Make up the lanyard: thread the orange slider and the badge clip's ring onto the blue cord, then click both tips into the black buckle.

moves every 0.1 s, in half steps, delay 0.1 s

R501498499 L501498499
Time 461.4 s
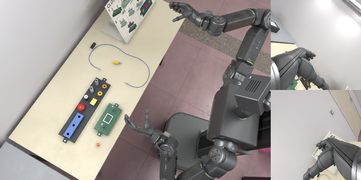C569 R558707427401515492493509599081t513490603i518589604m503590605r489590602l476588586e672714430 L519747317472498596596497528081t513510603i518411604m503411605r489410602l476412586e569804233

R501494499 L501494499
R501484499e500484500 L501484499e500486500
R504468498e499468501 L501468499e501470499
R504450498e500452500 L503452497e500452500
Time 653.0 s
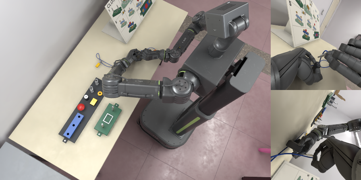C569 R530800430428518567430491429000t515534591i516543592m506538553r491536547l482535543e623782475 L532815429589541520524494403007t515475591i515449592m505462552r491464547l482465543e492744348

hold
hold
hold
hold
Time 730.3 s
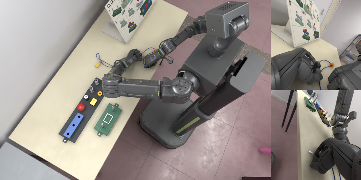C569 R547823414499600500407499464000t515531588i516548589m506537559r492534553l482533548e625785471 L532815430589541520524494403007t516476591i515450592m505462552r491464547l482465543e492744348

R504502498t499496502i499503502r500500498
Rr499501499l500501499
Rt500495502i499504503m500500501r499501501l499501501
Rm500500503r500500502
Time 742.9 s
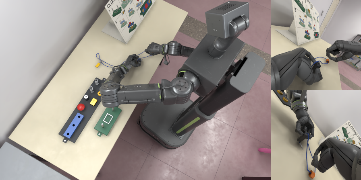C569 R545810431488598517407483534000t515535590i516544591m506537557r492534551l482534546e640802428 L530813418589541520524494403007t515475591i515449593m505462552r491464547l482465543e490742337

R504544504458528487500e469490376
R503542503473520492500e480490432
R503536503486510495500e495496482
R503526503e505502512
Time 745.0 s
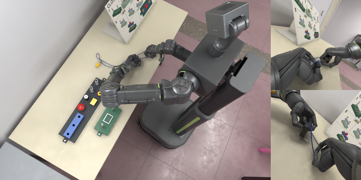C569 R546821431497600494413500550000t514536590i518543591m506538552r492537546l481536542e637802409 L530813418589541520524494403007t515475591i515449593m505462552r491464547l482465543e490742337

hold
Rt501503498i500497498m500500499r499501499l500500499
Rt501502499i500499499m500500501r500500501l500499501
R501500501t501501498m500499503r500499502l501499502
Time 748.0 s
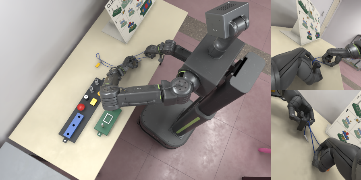C569 R545822431496600494413500550000t514535590i516543591m506538553r492536547l481535543e638802410 L525813415589541520524494403007t515475591i515449593m505462552r491464547l482465543e491742333

L478498486
L481498486
L482498487
L485500490
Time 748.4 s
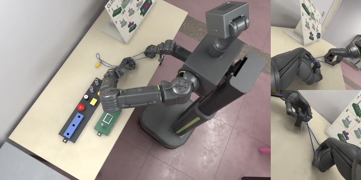C569 R545822431496600494413500550000t514535590i516543591m506538553r492536547l481535543e638802410 L521813413589540520524494403007t515475591i515449593m505462552r491464547l482465543e491742331

hold
hold
hold
hold
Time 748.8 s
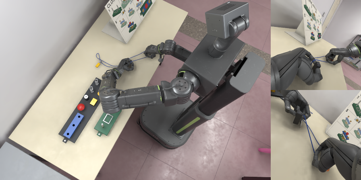C569 R545822431496600494413500550000t514535590i516543591m506538553r492536547l481535543e638802410 L519813411589541520524494403007t515475591i515449593m505462552r491464547l482465543e491742330

hold
hold
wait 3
L497498497499500504500
L491498492498500509500
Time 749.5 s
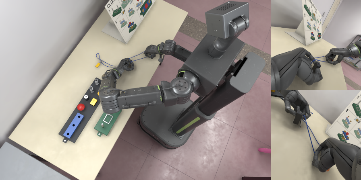C569 R545822431496600494413500550000t514535590i516543591m506538553r492536547l481535543e638802410 L519813411589541520524494403007t515475591i515449593m505462552r491464547l482465543e491742330

L487498488496500513500e501494484
L484500488496500513500
L482500487496500513500
L482500487498500514500
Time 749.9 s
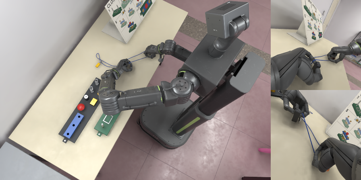C569 R545822431496600494413500550000t514535590i516543591m506538553r492536547l481535543e638801410 L516813409586548519525494403007t515475591i515449593m505462552r491464547l482465543e491740327

L482500487498500514500e501490484
L482498487497500516500e501490484
L482498487495500514500e501488484
L484498488496500513500e501490487
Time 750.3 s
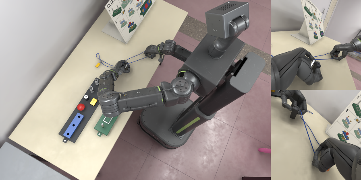C569 R545822431496600494413500550000t514535590i516543591m506538553r492536547l481535543e638802410 L512813407581555518525495403007t515475591i515449593m505462552r491464547l482465543e491738325

L485500487496500513500e501490487
L484500488496500513500e501488487
L485500490496500513500e501490490
L487498491498500511500
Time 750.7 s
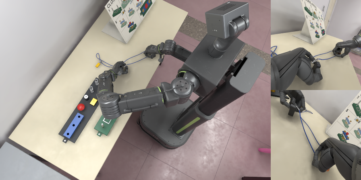C569 R545822431496600494413500550000t514535590i516543591m506538553r492536547l481535543e638802410 L509814405577561517526494403007t515475591i515449593m505462552r491464547l482465543e491737322

L493498493
hold
hold
hold
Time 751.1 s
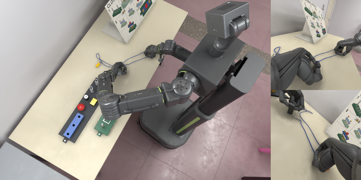C569 R545822431496600494413500550000t514535590i516543591m506538553r492536547l481535543e638801410 L508814404575564517526495404007t515475591i515449593m505462552r491464547l482465543e491736322

hold
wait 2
Rt502508496i501493496r500500501l500500501 L503486500499498501500
R503500500t501501498i500500498m500500503r500500503l501499503 L504474496499494501500
R503488500493494502500t501493500i499507500m500499507r500498507l501498506 L506462478499484501500e511478448
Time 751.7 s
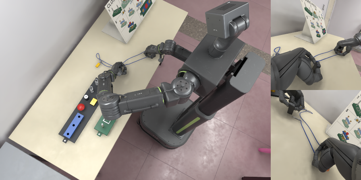C569 R545822431496600494413500550000t514536590i518543591m506538553r492536547l481535543e638801410 L508813404575564517526495404007t515475591i515449593m505462552r491464547l482465543e491734321

R501476501486486504500t501490501i497510501m500500506r500499505l501499503e493506534 L508460458497474503500e524478419
R490470502481480507500i498509501m500500505l500500502e484508548 L508466449499470504500e529480411
R477466498478474510500t500495500i499504500m500499504r500500502l500500501e490504646 L508474449499472504500t501488494i503512493
R475472501476474508500i499501500e490492689 L509484451499474504500t501486493i503514492
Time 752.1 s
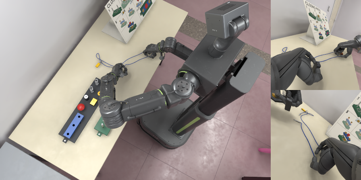C569 R544819431495599486410501543006t515527591i515553592m506537560r492535553l482533547e636803419 L508807397570566527540494409007t515475591i515449593m505462552r491464547l482465543e496730307

R463480505471470506500l500500501e477480688 L510486450497474503500t501490495i501510494
R445484502464464508500r500500501l500500501e455468650 L512484441497470503500t501490496e552494415
R422482492465460509500l500500501e429462624 L511484443499472501500e553498419
R406482483476460508500e408458603 L509486454500478503500t501488494i500512493
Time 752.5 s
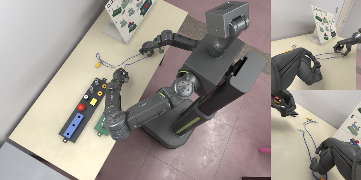C569 R538816430495596471404503527006t515526590i515553592m506536562r492534555l482533549e633800442 L509805390565568536553494415007t515475591i517450593m505462552r491464547l482465543e501729297

R401490473498468506500l501500501e394466561 L506490473t501489495i500511494
R405498466523480502500 L504496490500494500500t501487494i502513493
R411504456541490499500e388478491 L503498497t502485493i503514492
R418506448552496498500e385468488 Lt502483492i503516490
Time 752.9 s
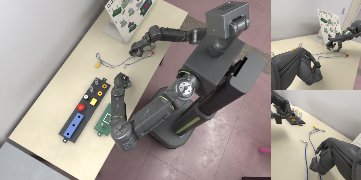C569 R520814425499595469400501507006t515525590i515553592m506536562r492534555l482533550e611794454 L510803384560568542561495421007t515475591i516450593m505462552r491464547l482465543e507729289

R431506452551498500500e396462496 Lt502482490i503517488
R448504465543500500500e415460502 Lt502480489i503519487
R468502479528500501500e444470503
Re470482503 Lt502485493i503515491
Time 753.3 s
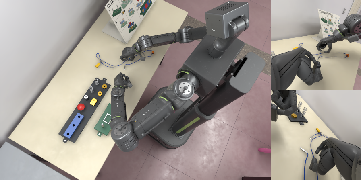C569 R508816419501600496400501506006t515525590i515553592m506536562r492534555l483533550e596787454 L510803384560568542562495421007t515475591i516450593m505462552r491464547l482465543e507729289

Lt501490495i501510494
hold
hold
R503502497500506500500e497498500
